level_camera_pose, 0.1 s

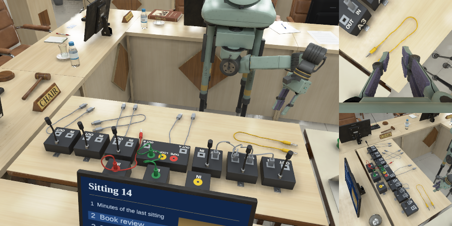R 478 667 938, -32 93 -16, -45 0 89, 29. Base. Camera 827, 1 60 80, 100 -1 0
R619667484468593484455500589029 B500500500

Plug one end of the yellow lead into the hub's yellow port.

R621667483470595490468500595029
